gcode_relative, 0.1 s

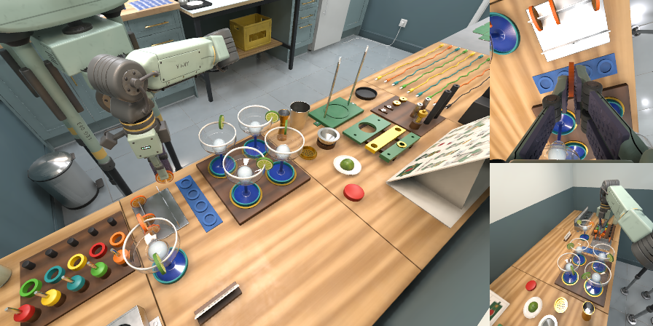R 580 -102 178, 0 -1 -100, -85 53 0, 6. Base. Camera 986 -236 605, -46 49 -74, 76 64 -5

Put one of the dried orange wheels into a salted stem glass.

G91 G1 X11.6 Y18.1 Z11.0 A-0.1 B0.2 C-4.2 S7.0
